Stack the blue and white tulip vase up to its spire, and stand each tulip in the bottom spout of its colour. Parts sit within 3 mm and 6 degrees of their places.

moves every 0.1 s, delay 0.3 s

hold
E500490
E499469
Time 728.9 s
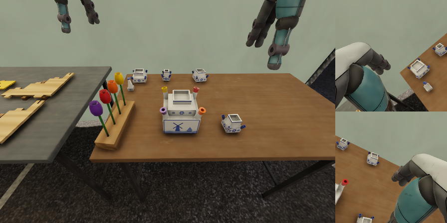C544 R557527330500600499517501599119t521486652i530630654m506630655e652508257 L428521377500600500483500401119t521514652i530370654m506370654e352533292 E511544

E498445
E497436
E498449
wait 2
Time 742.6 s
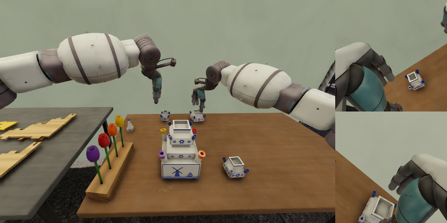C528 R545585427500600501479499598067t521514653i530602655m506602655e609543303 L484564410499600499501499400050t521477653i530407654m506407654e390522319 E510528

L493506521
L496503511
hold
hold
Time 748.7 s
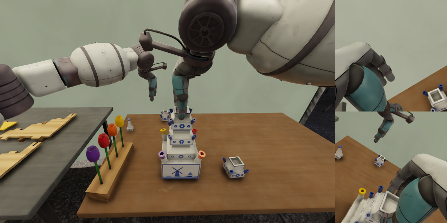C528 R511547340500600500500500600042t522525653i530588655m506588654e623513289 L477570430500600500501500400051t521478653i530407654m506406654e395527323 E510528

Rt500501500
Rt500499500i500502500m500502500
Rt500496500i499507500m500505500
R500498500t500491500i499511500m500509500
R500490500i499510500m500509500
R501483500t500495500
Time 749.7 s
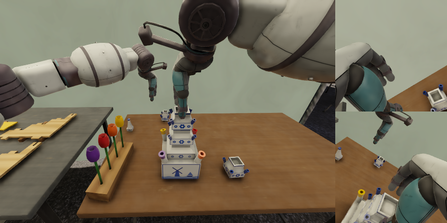C528 R511543340500600500500500600064t521516653i530600655m506600654e622512289 L477570430500600500501500400051t521478653i530407654m506406654e395527323 E510528

R544522500500498500500t500504500m500499500
R547530498500498500500t500507500i500496500m500498500
R546534496500498500500t500501500i500499500e539529465
R543536493500498500500e536525463
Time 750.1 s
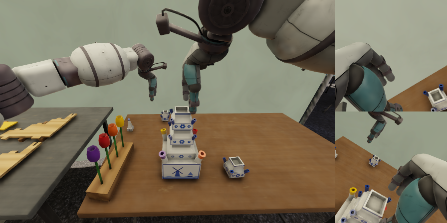C528 R520541340500600500499500600064t521516653i530600655m506600654e630512283 L477569430500600500501500400051t521478653i530407654m506406654e395527323 E510528

R541538491500498500500e533526461
R540540489e532527459
R538541489500498500500e528527459
R535542488e525524459
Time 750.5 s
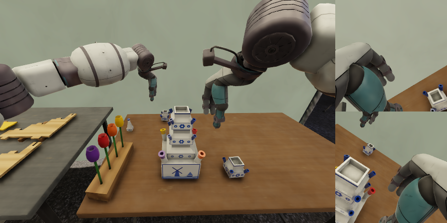C528 R538554339500600501496499600058t521519653i530598655m506598654e645523269 L477569430500600500501500400051t521478653i530407654m506406654e395527323 E510528

R530542489499498500500e520521463
R524538492
R515531495500499500500
R507523497
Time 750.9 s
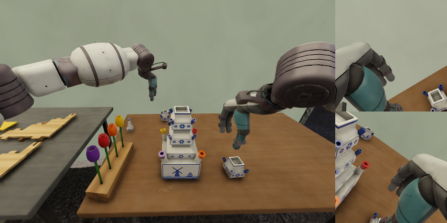C528 R552569335500600501493499600059t521519653i530598655m506598654e657535253 L477569430500600500501500400051t521478653i530407654m506406654e395527323 E510528

R502511499
hold
R500500500
hold
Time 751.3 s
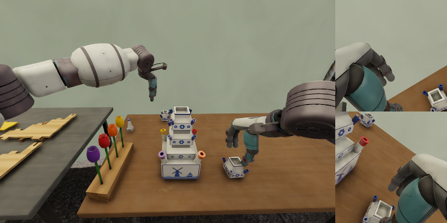C528 R561585332500600500492500600059t521518653i530598655m506598654e662542244 L477570430500600500501500400051t521478653i530407654m506406654e395527323 E510528

R500501500
R500506500
R500512500t500501500i500498500m500498500
R500516500t500505500i500494500m500495500
R500517500t500508500i500491500m500492500
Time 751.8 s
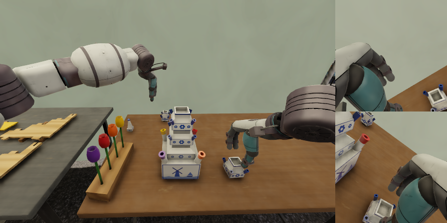C528 R561586332500600500492500600059t521518653i530598655m506598654e662542243 L477570430500600500501500400051t521478653i530407654m506406654e395527323 E510528

R500515500t500511500i500489500m500490500
R500512500t500511500i500493500m500489500
R499506500t500504500i500494500m500495500
Rt500498500i500496500m500495500
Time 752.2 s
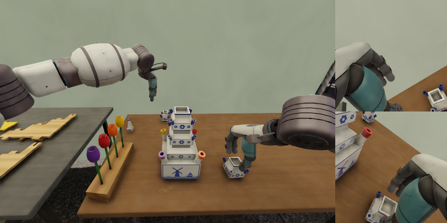C528 R561591332500600500492500600050t521522653i530593655m506594654e662545243 L477570430500600500501500400051t521478653i530407654m506406654e395527323 E510528

R500501500t501507498i500493498m500498499
Rt502518495i500489497m500496498
Rt502526493i500486496m500495498
Rt502523494
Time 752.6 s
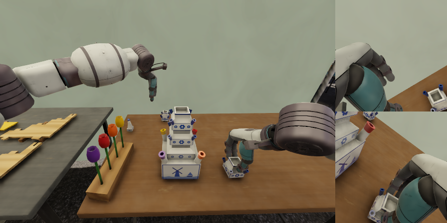C528 R561594332500600500492500600036t521529654i530585655m506585655e662546243 L477570430500600500501500400051t521478653i530407654m506406654e395527323 E510528

R500498500t502524494i499484496m500492498
R500490500i499483495e501492500
R500480500
R500465500m501492497
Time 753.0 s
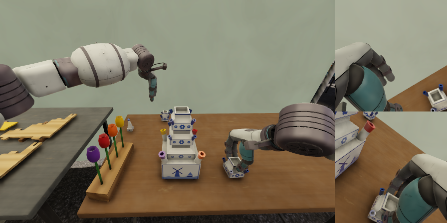C528 R561595332500600500492500600033t521531653i530584654m506585654e662546243 L477570430500600500501500400051t521478653i530407654m506406654e395527323 E510528

R499453501
R498445501500501500500e495475508
R496442501
R494441502500501500500
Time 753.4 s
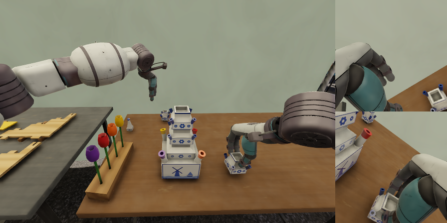C528 R561586331500600500492500600032t521531653i529584654m505584654e662542243 L477569430500600500501500400051t521478653i530407654m506406654e395527323 E510528

R491442502499501499500
R488443503500501499500e486471520
R483445504500501500500e485469521
R476450504500501500500e480471527
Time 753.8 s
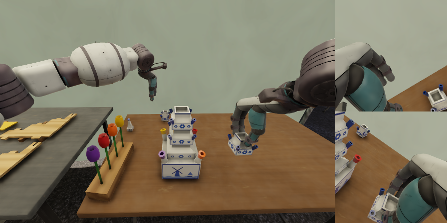C528 R560564332500600500493500600032t521531653i529584654m506584654e660533247 L477569430500600500501500400051t521478653i530407654m506406654e395527323 E510528

R469456505e475471532
R460464507500501499500e471471536
R454467509e465469538
R449471508500501500500e462471538
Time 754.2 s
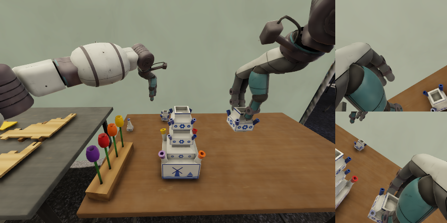C528 R553541333500600500495500600032t521531653i529584654m506584654e654521256 L477569430500600500501500400051t521478653i530407654m506406654e395527323 E510528

R448475508500501500500e458472537
R448479508501501500500e459474533
R450485508501501500500
R458495507
